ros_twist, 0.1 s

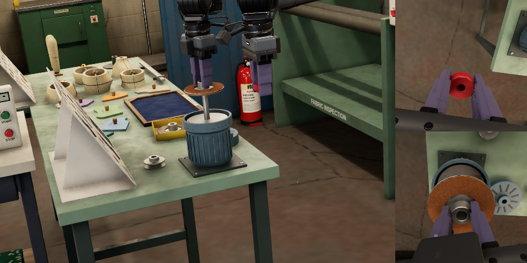R 262 2 234, 0 0 -100, 0 -100 0, 29. L 261 258 255, 0 0 -100, -29 -96 0, 32. Base. Camera 1122 1438 644, -47 -82 -31, -84 53 -11

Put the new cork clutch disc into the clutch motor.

right_twist: {linear: {x: 0.001, y: 0.001, z: -0.070}, angular: {x: 0.00, y: 0.00, z: 0.00}}
right_gripper: {position: 0.000}
left_twist: {linear: {x: 0.000, y: 0.000, z: 0.000}, angular: {x: 0.00, y: 0.00, z: 0.00}}
left_gripper: {position: 0.000}
cmd_vel: {linear: {x: 0.000, y: 0.000}, angular: {z: 0.00}}
